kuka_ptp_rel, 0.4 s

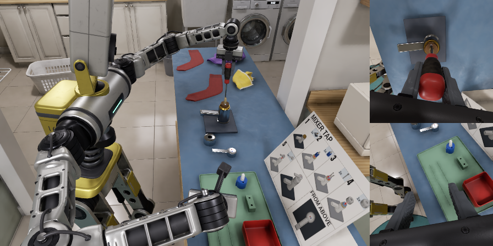R joints 102 65 -99 96 -45 70 -67, 448 -210 274, 0 71 -71, 100 0 1, 55. L joints 93 70 -73 75 85 -110 90, 444 492 286, 0 1 -100, 100 -9 0, 29. Torso joints 454. Base. Camera 456 -670 882, -14 77 -62, 98 18 0

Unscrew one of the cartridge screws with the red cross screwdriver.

R: PTP_REL {A1 0.20, A2 -0.02, A3 0.08, A4 -0.03, A5 0.05, A6 0.20, A7 0.17}
L: PTP_REL {A1 1.86, A2 0.35, A3 -2.22, A4 0.14, A5 0.95, A6 0.56, A7 -50.52}
L: GRIP(18.9)
SET_torso({t1 -1.9})
